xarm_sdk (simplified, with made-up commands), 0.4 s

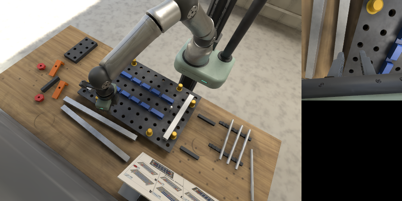R 617 -181 118, -1 1 -100, -94 -33 0, 32. Base. Camera 838 110 807, -45 -21 -87, -52 85 7
arm.set_servo_cartesian([616.7, -180.9, 117.7, 179.7, 0.5, -70.7])
arm.set_gripper_position(244)
base.move(0.0, 0.0, 0.0)

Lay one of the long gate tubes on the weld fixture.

arm.set_servo_cartesian([650.8, -234.7, 100.2, 179.9, -0.3, -85.1])
base.move(0.0, -0.2, 0.0)
